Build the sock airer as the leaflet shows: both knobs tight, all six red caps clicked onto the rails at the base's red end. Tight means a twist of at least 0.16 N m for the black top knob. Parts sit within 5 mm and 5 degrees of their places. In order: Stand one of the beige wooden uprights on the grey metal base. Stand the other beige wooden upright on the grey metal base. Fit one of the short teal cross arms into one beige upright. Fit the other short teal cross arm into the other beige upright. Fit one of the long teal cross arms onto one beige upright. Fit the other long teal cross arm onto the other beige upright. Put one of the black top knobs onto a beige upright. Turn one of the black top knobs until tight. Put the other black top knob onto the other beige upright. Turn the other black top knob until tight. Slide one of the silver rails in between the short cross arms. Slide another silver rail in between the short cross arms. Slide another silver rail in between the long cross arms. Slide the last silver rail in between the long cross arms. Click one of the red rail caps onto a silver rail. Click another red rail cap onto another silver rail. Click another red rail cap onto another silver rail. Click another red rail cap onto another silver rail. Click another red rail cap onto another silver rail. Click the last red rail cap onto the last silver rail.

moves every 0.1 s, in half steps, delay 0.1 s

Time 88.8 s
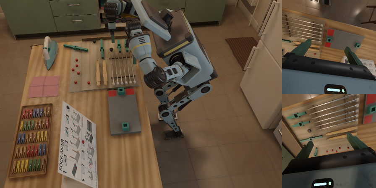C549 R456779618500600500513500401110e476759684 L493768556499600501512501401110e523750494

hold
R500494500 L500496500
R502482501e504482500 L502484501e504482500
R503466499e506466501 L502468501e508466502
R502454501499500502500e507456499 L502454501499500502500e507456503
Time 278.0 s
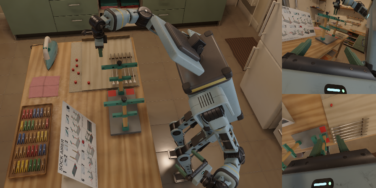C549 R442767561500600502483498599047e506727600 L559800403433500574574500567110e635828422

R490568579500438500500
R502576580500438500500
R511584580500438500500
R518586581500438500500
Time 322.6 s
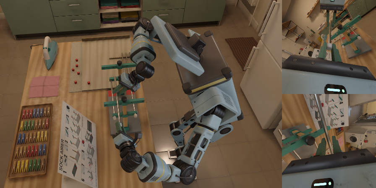C549 R471764476430571490430429489021e507719559 L478761427470510595557582509017e556801385

R525472507 L503502464
R527458532 L510502436
R516454569 L512502411500498500500
R501460602501500498500 L515504397
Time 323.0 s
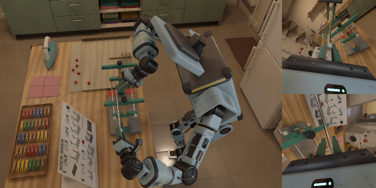C549 R475758481430571489430429489021e508716562 L479762417470510595557582510017e557799383

R495468616500500496500e509488614 L514504390
R493478620502500492500e512498618 L515510390
R494488623503500488500e515510619 L520522395
R494496623502500486500e520520615 L522542424
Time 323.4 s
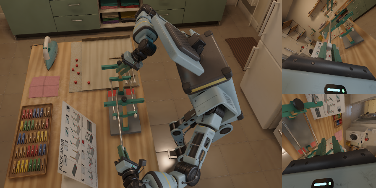C549 R474751505433573490428432489021e510714585 L483764394469510595556582510017e559792379

R494500623502502486500e526526611 L519566473
R496504624502502486500e532532607 L514570509
R496512624503500484500e536538603 L509556518
R495522621503500484500 L507534514
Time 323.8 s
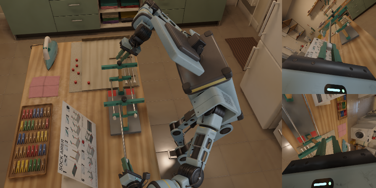C549 R473751532440580491421440488021e515719610 L486777389469510595557582510017e563794378

R496534617504500482500
R496548613504500482500
R496560608502500481500
R500572601503502479500e544554562
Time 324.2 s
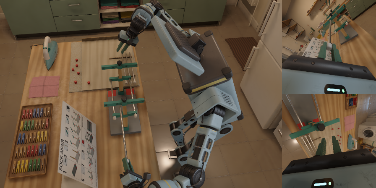C549 R472760557451587492414451487021e524731629 L487780390469510595557582510017e565797379

R500578595505502480500e541550550
R498584590505500480500e541550545
R499590583502500481500e538550537
R500594581502500481500e538546533
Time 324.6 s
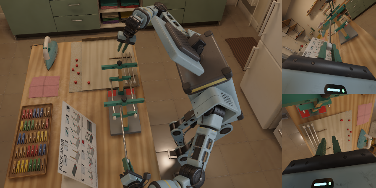C549 R472777577465593494408464486021e533742641 L487779390469510595557582510017e565797379

R500596581505500480500e532540526
R499592579505500480500e528536522
R499592579502500481500e526530516
R500594581502502481500
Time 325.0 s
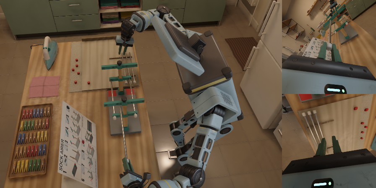C549 R472797595479598497403479485021e540751647 L487779390469510595557582510017e565797379

R500592581504502482500
R501592580505500480500
R500584572504500482500
R501570560502500486500
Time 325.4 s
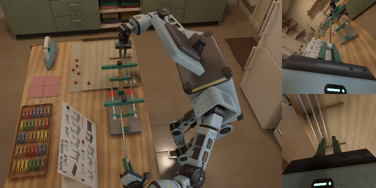C549 R472817612493600499401493485021e543757649 L487780390469510595557582510017e565797379

R501550545502500490500 L500500500
R500530529
R499512511501500498500
hold
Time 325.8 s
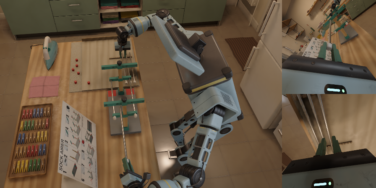C549 R472827620500600500401500485021e543759649 L487780390469510595557582510017e565797379

hold
R500500500
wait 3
L497500501
L493498501
L490496502500498500500
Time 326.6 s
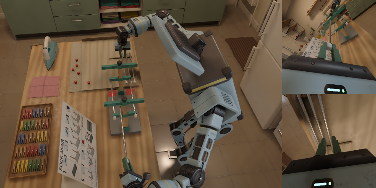C549 R472827620500600500401500485021e543759649 L487780390469510595557582510017e565797379

L490496502
L490496502
L491496500
L492498503
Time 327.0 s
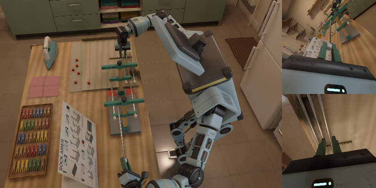C549 R472827620500600500401500485021e543759649 L484779390468510594556582510017e563796379

L493500506
L496500509
L498498510
L499498511500500500500
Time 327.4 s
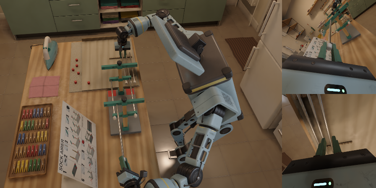C549 R472827620500600500401500485021e543759649 L483778392468510594557582510017e562796380

L499500513
L497500512
L498500510
L499500511
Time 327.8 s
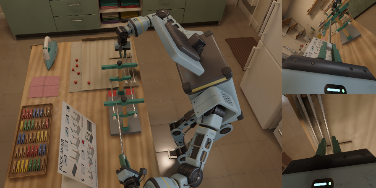C549 R472827620500600500401500485021e543759649 L483778394468511594557582510017e563797380

L499500511
L498498508
hold
hold
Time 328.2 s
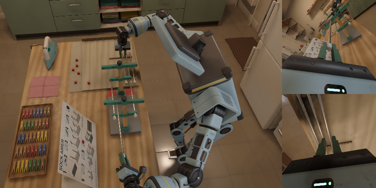C549 R472827620500600500401500485021e543759649 L483778396468511594557582510017e563798380

hold
R501522503 L496502522
R501546503500498500500 L492502547
R503562503 L486504573500502500500
R501564503500498500500e487506494 L482502591
